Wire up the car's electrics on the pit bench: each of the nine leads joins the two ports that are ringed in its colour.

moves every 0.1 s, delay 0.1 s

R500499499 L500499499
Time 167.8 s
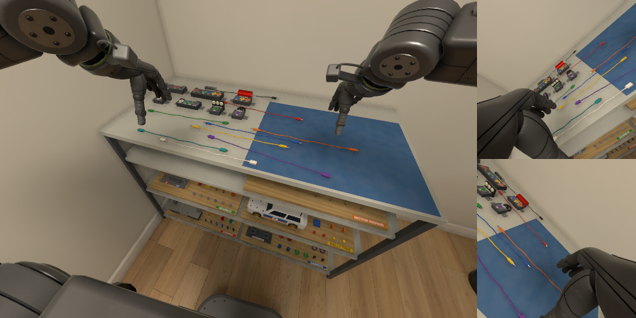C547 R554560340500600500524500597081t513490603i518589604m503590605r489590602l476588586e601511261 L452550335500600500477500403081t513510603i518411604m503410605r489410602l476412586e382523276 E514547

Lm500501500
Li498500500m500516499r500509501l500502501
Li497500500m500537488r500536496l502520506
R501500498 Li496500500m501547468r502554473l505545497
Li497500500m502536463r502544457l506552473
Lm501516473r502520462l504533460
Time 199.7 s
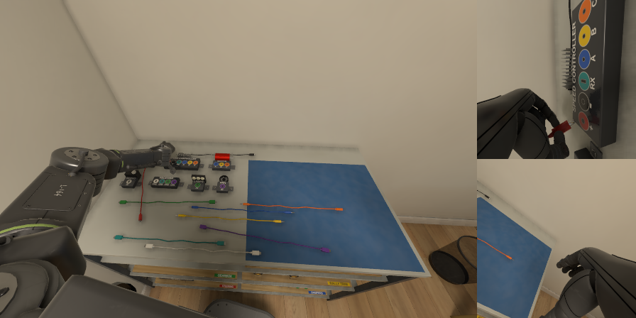C547 R615576276500600500523500597081t513490603i518589604m503590605r489590602l476588586e615562184 L407654400435571528460500408001t514472591i515453592m505462552r491464547l481465542e409575310 E514547

L500506493t500495498i501506497
L498505498m500500501
L497503503i501505497
L497502504r500500501l501500501
L499502502t500496498m500500501
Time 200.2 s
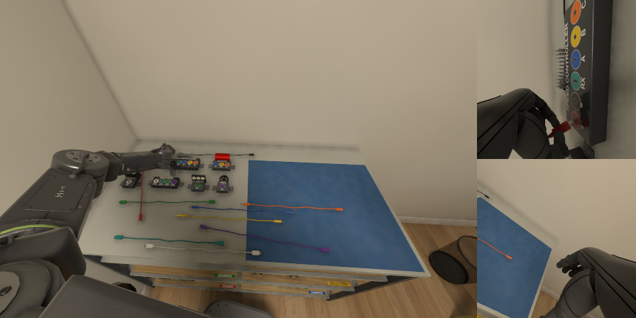C547 R615576276500600500523500597081t513490603i518589604m503590605r489590602l476588586e615562184 L406656399435571528460500408001t514472591i515453592m505462553r491464547l481465543e410577310 E514547

L500502499
L501502497
L502501497
L503500497t501495498m500500501
L504499497i501506497
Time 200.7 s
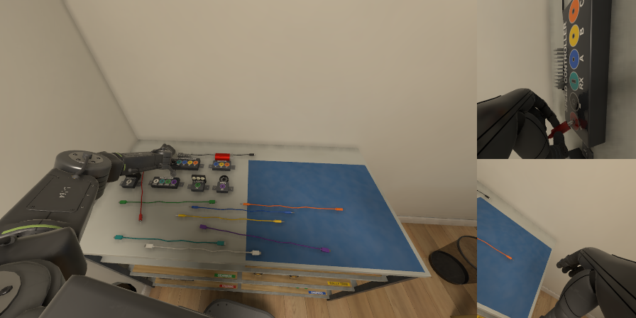C547 R615576276500600500523500597081t513490603i518589604m503590605r489590602l476588586e615562185 L407656399435571528460500408001t513472590i515453592m505463554r491464548l482465543e410577310 E514547

L505499497t502493497i501507496m500500499
L505499497r500500499
L506500496t503492497i502508495
L506500496t503491496i502509494l500500499
hold
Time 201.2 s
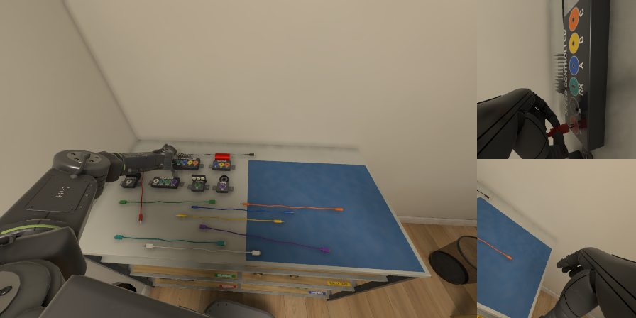C547 R615576276500600500523500597081t513490603i518589604m503590605r489590602l476588586e615562185 L409656398435571528460500408002t514472591i516453592m505463553r491464547l482465543e410577309 E514547

hold
hold
hold
hold
L500500499
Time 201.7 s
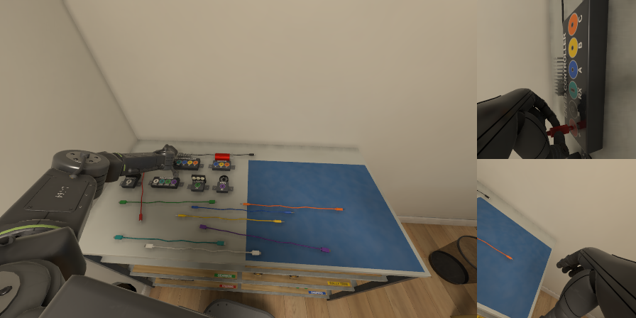C547 R615576276500600500523500597081t513490603i518589604m503590605r489590602l476588586e615562185 L409656398435571528460500408002t514472591i515453592m505463553r491464547l482465542e409577309 E514547

hold
hold
hold
hold
hold
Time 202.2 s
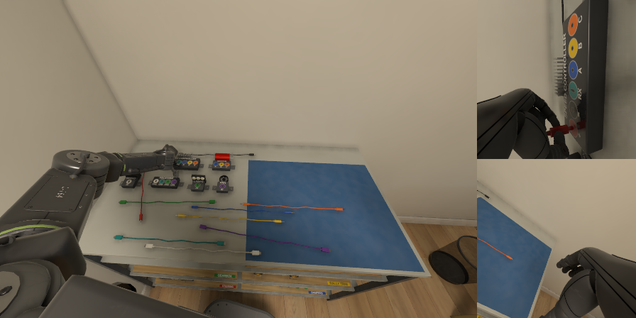C547 R615576276500600500523500597081t513490603i518589604m503590605r489590602l476588586e615562185 L409656398435571528460500408002t514472591i515453592m505463553r491464547l482465542e410577309 E514547

hold
hold
Lt502489495i502511494
Lt503487493i503513492
L499500500t503486493
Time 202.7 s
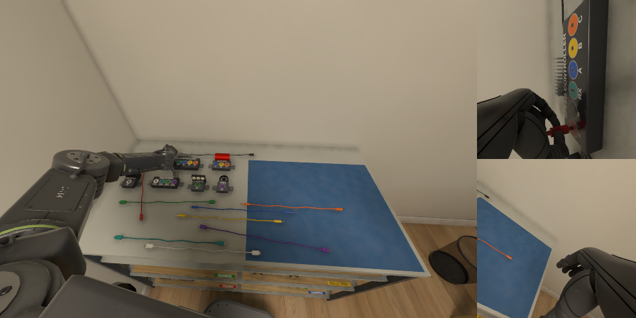C547 R615576276500600500523500597081t513490603i518589604m503590605r489590602l476588586e615562185 L409656398435571528460500408002t514472591i516453592m505463553r491464547l482465542e410577309 E514547

L498500500
L498500501t502486492
hold
L499501500
hold
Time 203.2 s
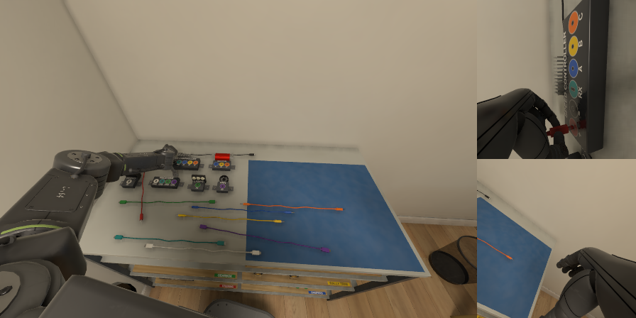C547 R615576276500600500523500597081t513490603i518589604m503590605r489590602l476588586e615562185 L409656398435571528460500408001t513472591i515453592m505463553r491464547l482465542e410577310 E514547

hold
hold
hold
hold
hold
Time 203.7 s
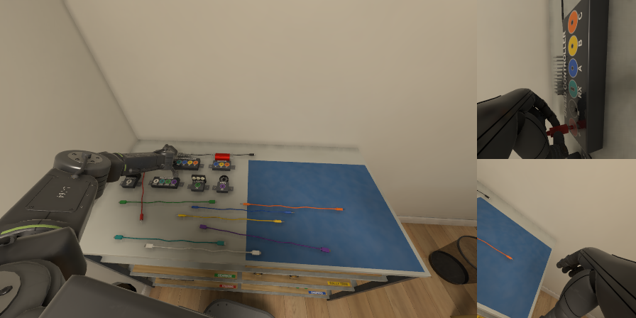C547 R615576276500600500523500597081t513490603i518589604m503590605r489590602l476588586e615562185 L409656398435571528460500408001t513472590i515453592m505463553r491464547l482465542e410577310 E514547

hold
hold
hold
hold
hold
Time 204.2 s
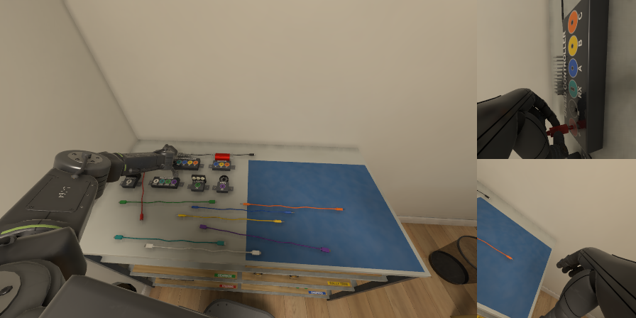C547 R615576276500600500523500597081t513490603i518589604m503590605r489590602l476588586e615562185 L409656398435571528460500408001t513472590i515453592m505463553r491464547l482465542e410577310 E514547

hold
L500503498505500500500
L501504497509500500500e501507497
L501504497t503487494e501507497
L501503498505500500500
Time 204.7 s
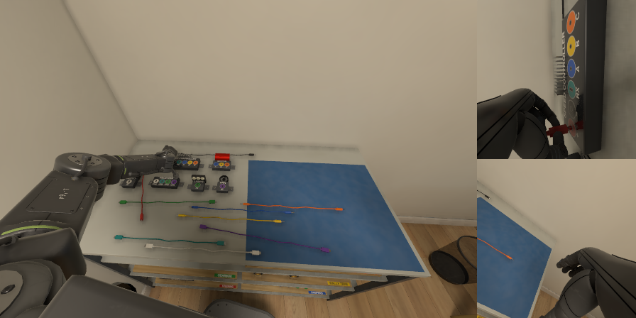C547 R615577276500600500523500597081t513490603i518589604m503590605r489590602l476588586e615562185 L409658398435569533460507408001t513472590i515453592m505463553r491464547l482465542e410579309 E514547

hold
hold
hold
hold
hold
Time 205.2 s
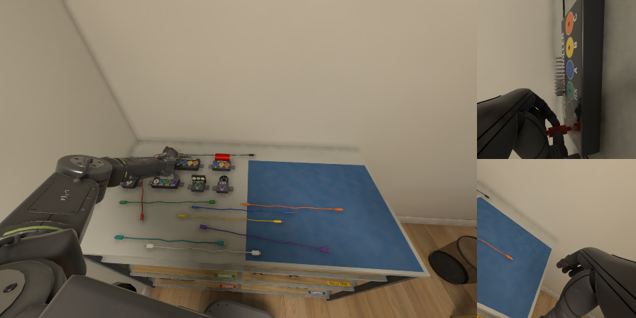C547 R615577276500600500523500597081t513490603i518589604m503590605r489590602l476588586e615562185 L409658398435568534460508408001t513472591i515453592m505463553r491464547l482465542e410579309 E514547

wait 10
Lt504480488i504519486m500500501r500500501l500500501
Lt507472479i507525476
L499503498502500499500t507470476i507527473
L500505497504500498500r500500499
L499507497505500497500t508471475i508528472m500500499
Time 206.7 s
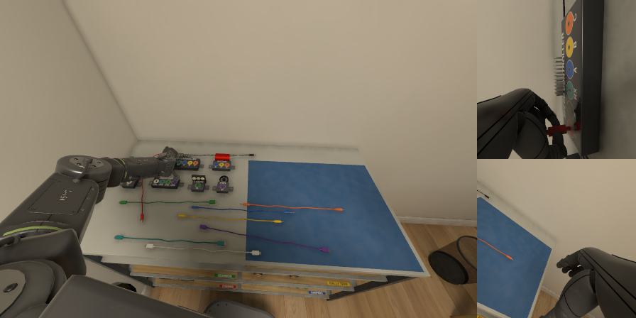C547 R615577276500600500523500597081t513490603i518589604m503590605r489590602l476588586e615562185 L409658398436568535461510409000t512470590i515452593m505463554r491464548l481465543e409580308 E514547

L499510498504500498500t508471475l500500499
L498511499504500498500t508472476
L499511499
L499510499
hold
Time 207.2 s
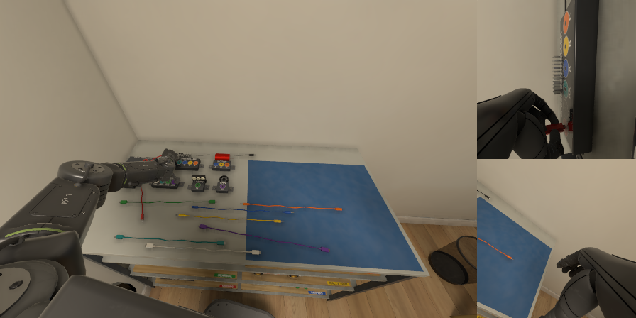C547 R615577276500600500523500597081t513490603i518589604m503590605r489590602l476588586e615562186 L408660398437568539461516409000t510467589i515449593m505463553r491464547l481465542e409583308 E514547

Lt510475479i509531471r500499500
hold
hold
hold
hold
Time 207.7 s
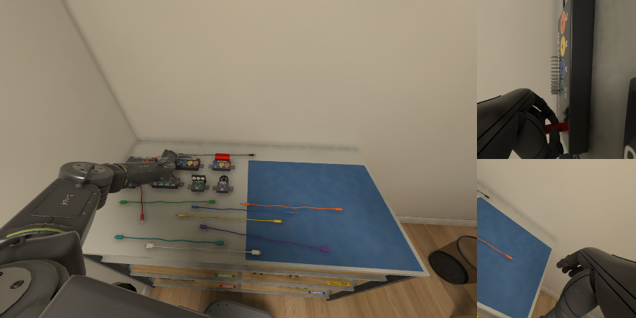C547 R615577276500600500523500597081t513490603i518589604m503590605r489590602l476588586e615562185 L409661397437568538461516409000t510467588i515449593m505463553r491463547l481465542e409583308 E514547

hold
L499505499
L498506498
L497507498501500499500
L497509497
L497509497501500499500
L497509498
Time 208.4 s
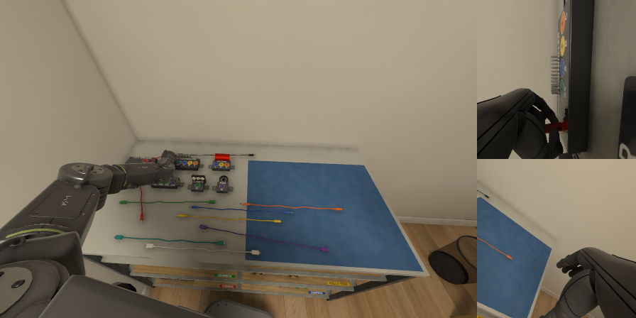C547 R615577276500600500523500597081t513490603i518589604m503590605r489590602l476588586e615562186 L408661397438567540461518409000t510465588i515447593m505463553r491463547l481465542e409584307 E514547

hold
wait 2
L499504499t509477481i508532473
L500500499500500500500t508483488i507528481m500500502r500501501l501500501
L500499500t506497498i503514493m500501506r500503503l501502504
L500499500499500500500t505508502i501502498m500500507r500502506l501502506
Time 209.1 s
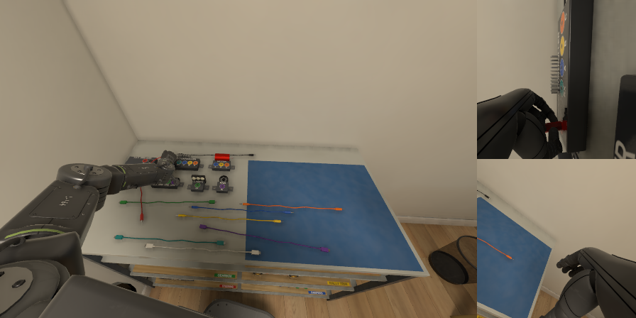C547 R615577276500600500523500597081t513490603i518589604m503590605r489590602l476588586e615562185 L409660396438568540461518410000t510466589i515448593m505463555r491465548l482466544e408583306 E514547

L498497502493500502500t505509502i500499499m500499506r500501504
L498495504488500503500t503509502i499498499m500500502r500500504l500500503
L497491506486501504500t500504501i499499499m500500503r500500504
L498489507488501503500m500501504r500500504l500500502
L499491504r500500504
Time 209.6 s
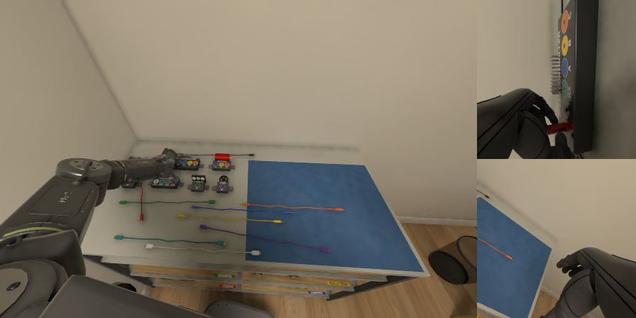C547 R615577276500600500523500597081t513490603i518589604m503590605r489590602l476588586e615562185 L408659398436570532461505408007t515475591i515447591m505463560r492466554l482467549e410579309 E514547

L500495502496500500500i500501500m500500504r500500503
Lt500499500r500501500
Lr500500499
Lr500500498
hold
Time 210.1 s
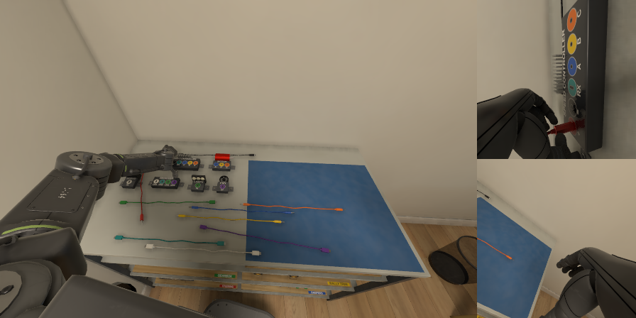C547 R615577276500600500523500597081t513490603i518589604m503590605r489590602l476588586e615562184 L408657398435571528460500408007t515475591i515447591m505464564r492466556l482467550e410578309 E514547

Lm500499500
L500499498t500498499
Lm500500499
L501499498m500500499
Lt499499499m500500498
L500500499
hold
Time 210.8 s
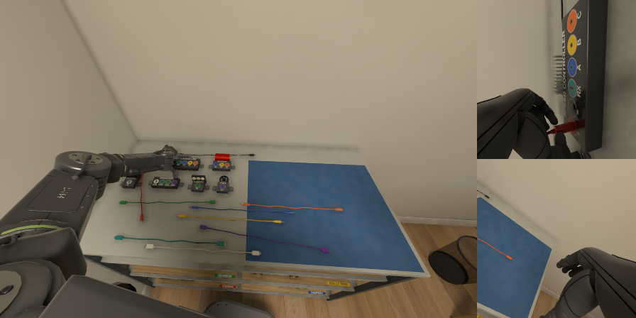C547 R615577276500600500523500597081t513490603i518589604m503590605r489590602l476588586e615562184 L409657398435571528460500408006t514474590i515447591m505463562r492466556l482467550e410577309 E514547

Lt500499500
Lt500501500i500502500
Li500504500
Li500504500
Li500504500
Li500505500
hold
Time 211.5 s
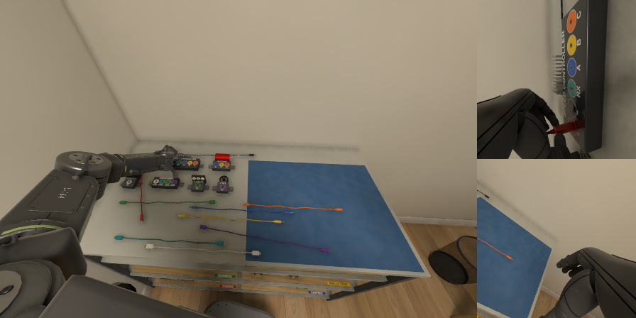C547 R615577276500600500523500597081t513490603i518589604m503590605r489590602l476588586e615562184 L409657398435571528460500408005t514475590i515452592m505463562r492466556l482467550e410578309 E514547

Lt501494498i501505497
Lt502483492i503513490m500500498r500500498l501500498
Lt504475485i505520482m500500497
Lt504474482i506522480r500500497
Lt503476485i505521483m500500497l501500498
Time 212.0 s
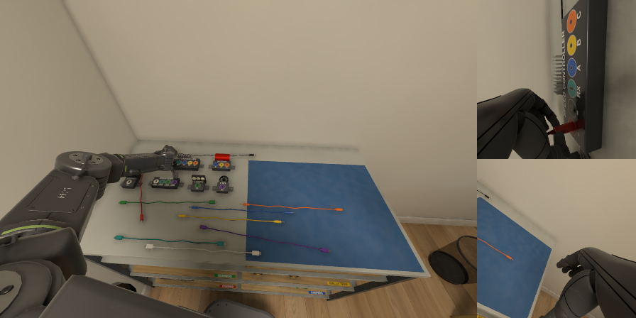C547 R615577276500600500523500597081t513490603i518589604m503590605r489590602l476588586e615562184 L409657398435571528460500408002t514472590i516453591m506463560r492466554l482467548e410578309 E514547

Lt503481489i504518487r500500498
L499501499t502485492i503515490m500500497r500500498l500500498
L499502499501500502500t502486492r500500498l500500498
L500504498502500503500t502484491i503516488m500500497r500500498
L499506498503500502500t503481489i504518486r500500498l500500498
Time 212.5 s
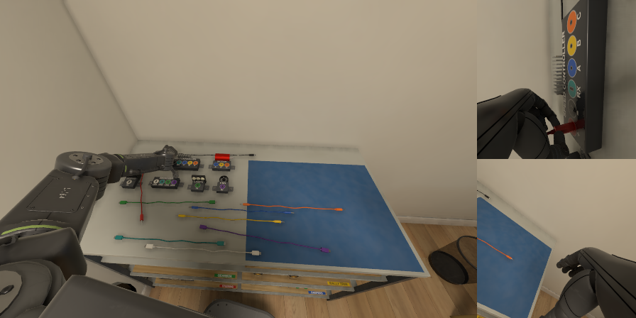C547 R615577276500600500523500597081t513490603i518589604m503590605r489590602l476588586e615562185 L409657398434570529461501408001t514472590i516453592m506463556r492466551l482467546e410578310 E514547

L498509497503500501500t504479486i505521483m500500498r500500498
L497511497503500500500t505476484i506523480m500499498r500499498l500499498
L497512497502500499500t506474482i507525477
Lt506472479i507526474r500499499
Ll500499499
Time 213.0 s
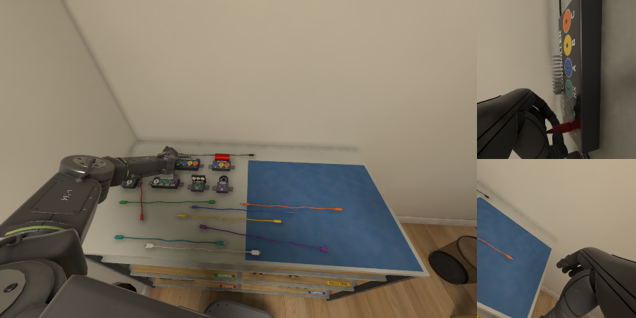C547 R615577276500600500523500597081t513490603i518589604m503590605r489590602l476588586e614562186 L408658399434568531461505408001t513471589i515452592m506462553r492466548l482466543e410580310 E514547

Lr500499499
Lt507475481
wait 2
L498510499
L497511498
L497512497500501500500
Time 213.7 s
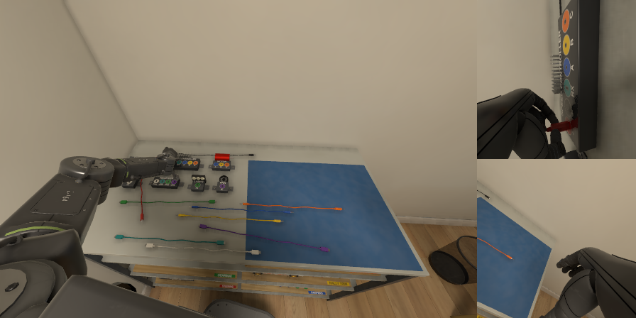C547 R615577276500600500523500597081t513490603i518589604m503590605r489590602l476588586e615562186 L408659398434568532461505408000t512468588i515450592m506462553r492465547l482465543e410581310 E514547

L497513497
L497513498
L497512498499500500500
hold
hold
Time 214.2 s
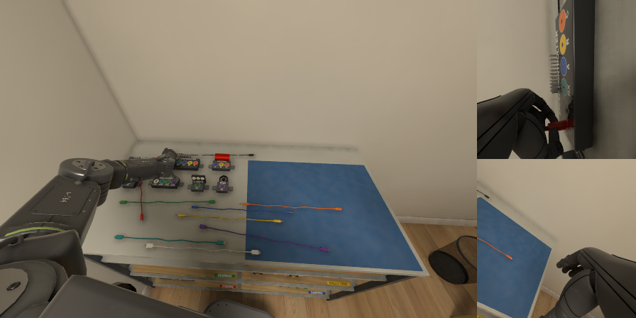C547 R615577276500600500523500597081t513490603i518589604m503590605r489590602l476588586e615562186 L408660398435568533461507408000t510466587i515448591m506462553r492465547l482465543e410581309 E514547

L497511498
L497512498
L496513497500500500500
L496514497t509478484i508531475r499499500e505505500
hold
hold
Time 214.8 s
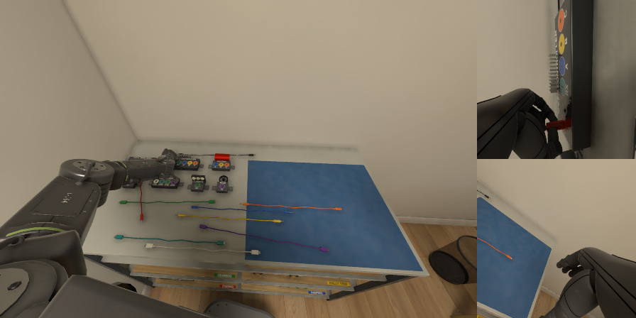C547 R615577276500600500523500597081t513490603i518589604m503590605r489590602l476588586e614562186 L407660398435568534461508408000t510465586i515447591m506462553r491464547l482465543e410582309 E514547

hold
hold
L498506499499500500500t509481487i507530478m500501501l500500501
L500500499500500500500t507492496i504520489m500500503r500501503l501501503
L502497498t505505503i501504498m500503506r500502507l501502506
L504493496499500500500t505510504i500498500m500501505r500501505l500501504
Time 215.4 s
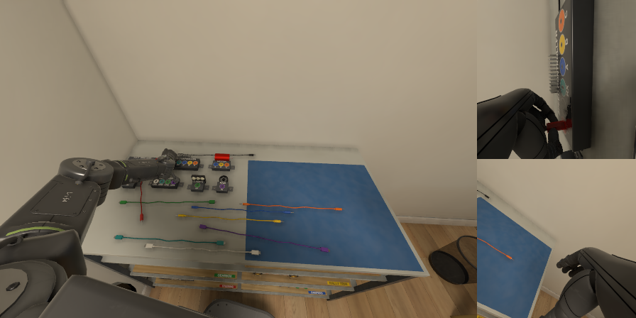C547 R615577276500600500523500597081t513490603i518589604m503590605r489590602l476588586e615562184 L409659396435568534461508408000t513468588i515449591m506464557r491466551l482467547e410580308 E514547

L507484495496500498500t504510503i499496500m500500505
L509475497493501496500i499496500m500500505r500500503l500500501
L510472499491501494500t500503500l500500501
L508476501491501494500t499500500i500499500l500500501
L505485502494501495500i500501500l500500501
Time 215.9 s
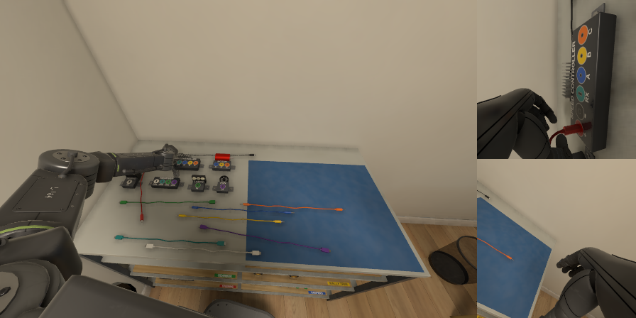C547 R615576276500600500523500597081t513490603i518589604m503590605r489590602l476588586e615562185 L412651396439574528461502408010t515477591i514444591m506464562r491466555l481467549e405573308 E514547

Lt500499500l501500501
hold
hold
L500499498
Lr500501500
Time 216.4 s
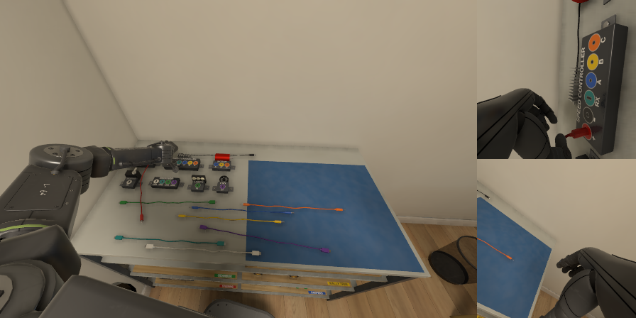C547 R615577276500600500523500597081t513490603i518589604m503590605r489590602l476588586e615562184 L413650396441576526460501408009t515476591i515445591m506464562r491466555l482467549e405571308 E514547

hold
hold
Lt500496500i501505500
hold
Lt500496500i501505500
Li500505500
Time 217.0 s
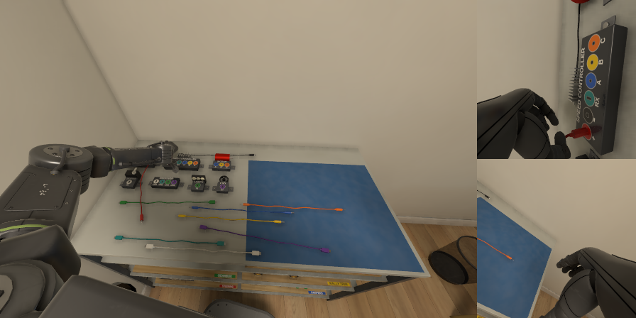C547 R615577276500600500523500597081t513490603i518589604m503590605r489590602l476588586e615562184 L413650396441576526460501408002t515472591i516450592m506464562r491467555l482467549e405571308 E514547

Li500505500
Lt500498500i500505500
Lt500497500i501505500
Lt500496500
Lt500496500
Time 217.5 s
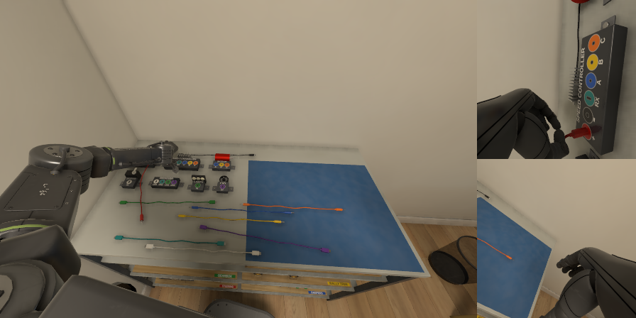C547 R615577276500600500523500597081t513490603i518589604m503590605r489590602l476588586e615562184 L413650396441576526460501408000t515469591i516457592m506464562r491467555l482467549e405571308 E514547

Lt500496500
L498499500t500495499
L494497502499500500500t500497498i500504498m500500499
L491497503m500500498r500499498l500500499
L489498504m500500497r500500497l500500498
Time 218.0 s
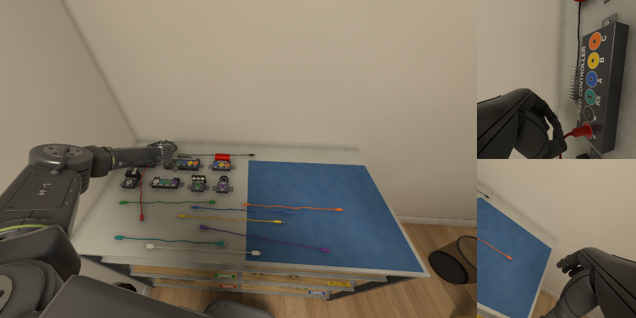C547 R615577276500600500523500597081t513490603i518589604m503590605r489590602l476588586e615562184 L412649397441577526460500408000t514466591i516457592m506464562r491466555l482467549e405571308 E514547

L490502503i501503498
L493507501m500500498r500500498l500500498
L496510500m500500498r500499498
L498511499i500503498
L499512499t502493497i501507496m500499499e508507503
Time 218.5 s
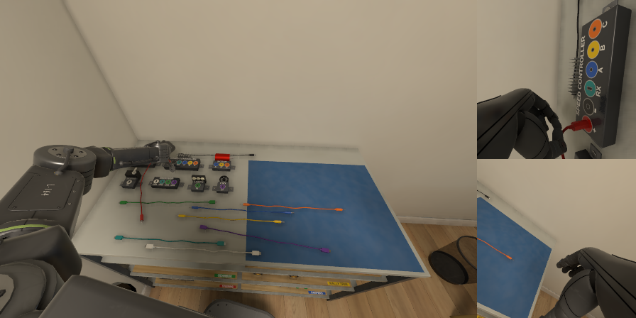C547 R615577276500600500523500597081t513490603i518589604m503590605r489590602l476588586e615562184 L409652398441577525460500408000t513467590i516458591m506464558r491466551l482467547e406573309 E514547

L499513499t503489494i502510493m500499498r500499498l501499499e509507503
L499511500t504488493i503511492m500500497l501499498
L500509500r500500498
Lm500500498r500499498l500500498
Li502510493m500499498r500499498l500500498
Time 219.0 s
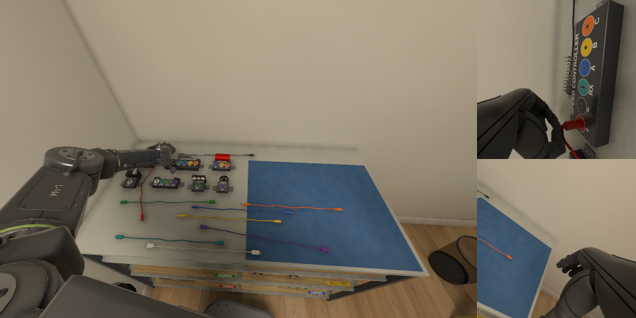C547 R615577276500600500523500597081t513490603i518589604m503590605r489590602l476588586e615562186 L408654399441576526460500408000t513467590i516459591m506463555r492465549l482466544e408574310 E514547

hold
Lm500499498r500499499l500499499
hold
Lr500500499
hold
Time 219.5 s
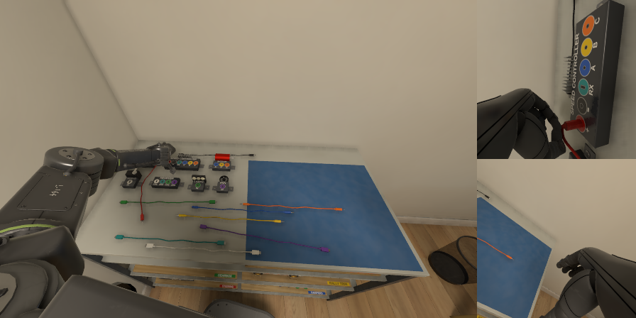C547 R615577276500600500523500597081t513490603i518589604m503590605r489590602l476588586e615562186 L408654399441577526460500408000t513467589i517459590m506462552r492464547l482465543e408574310 E514547

hold
hold
L500507501
hold
hold
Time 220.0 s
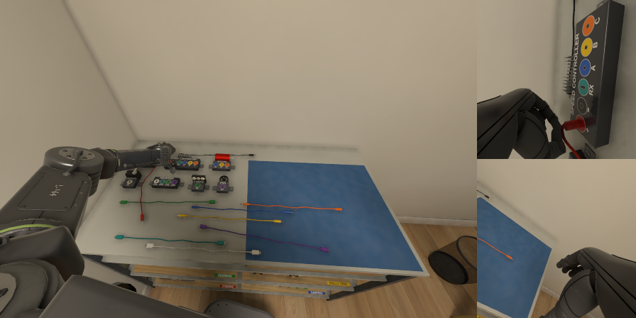C547 R615577276500600500523500597081t513490603i518589604m503590605r489590602l476588586e615562186 L408654399441577526460500408000t513467589i517459590m506462552r492464547l482465543e408574311 E514547

hold
hold
hold
hold
hold
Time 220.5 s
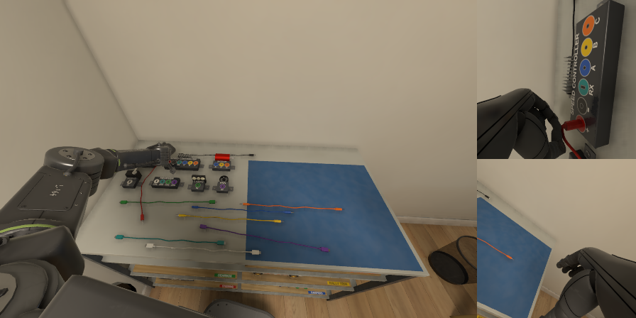C547 R615577276500600500523500597081t513490603i518589604m503590605r489590602l476588586e615562186 L408654399441577526460500408000t513467589i517459590m506462552r492464547l482465543e408574311 E514547

L504494498
L508481495t503493497i501505496m500501502r500500501l500500501
L510467489498501498500t502504501i499492500m500501506r500500503l501501503
L508459481496503496500t501515502i497480501r500501505l500501504
L501464470492506492500t501517501i497480501m499501507r500502507l501502505
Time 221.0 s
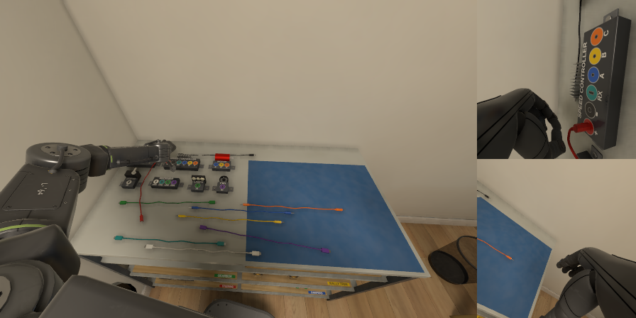C547 R615577276500600500523500597081t513490603i518589604m503590605r489590602l476588586e615562184 L411646395443578525459499409000t514470590i516452591m506463557r492464550l482466545e401567306 E514547

L494475463489509489500m499500505
L490485460486511487500r500501503e468472474
L488489459485511486500l500500502e471477474
L488490459485511485500t500501500r500500501e472481470
L488491459485511485500l500500501e474490469
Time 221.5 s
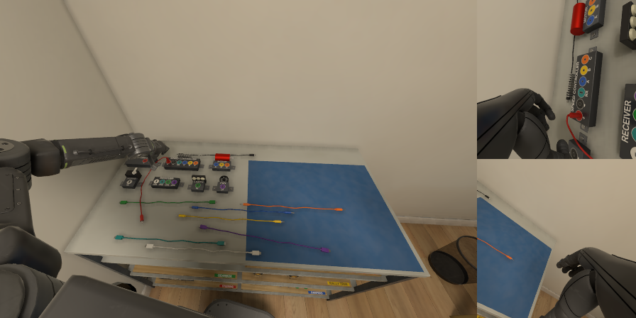C547 R616577276500600500523500597081t513490603i518589604m503590605r489590602l476588586e615562184 L409638379460590516446491417020t514483590i514438591m505463562r492466555l482467550e387556295 E514547

L489490458486511485500
L489491458486511484500
L489494459485511484500
L489498459485512484500
L489503460485512485500
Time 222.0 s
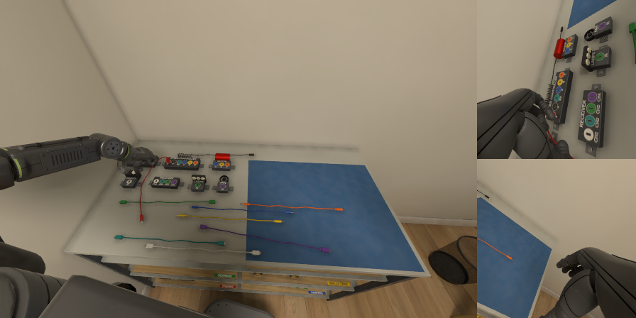C547 R616576276500600500523500597081t513490603i518589604m503590605r489590602l476588586e615562185 L404636360484599499429488430020t514483590i514438591m505463562r492466556l482467550e379555283 E514547

L489507459485512485500
L489510459485512485500
L489512459485512484500
L489513459485512484500
L489513460485511485500
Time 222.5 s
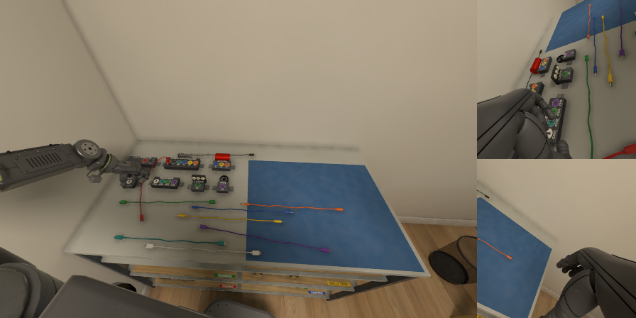C547 R616576276500600500523500597081t513490603i518589604m503590605r489590602l476588586e615562185 L401640344502598481417491445020t514483590i514438591m505463562r492466556l482467550e377557279 E514547

L489514461486511485500
L490515461486511486500
L491521465488510487500
L494527470490508490500
L497533480493505494500
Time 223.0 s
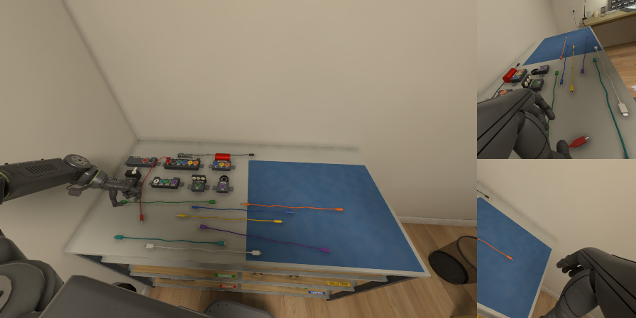C547 R616576276500600500523500597081t513490603i518589604m503590605r489590602l476588586e616562185 L397648328516591461409499459020t514483590i514438591m505463562r492466556l482467550e380562283 E514547

L499534488
L500525494e509519507
hold
hold
hold
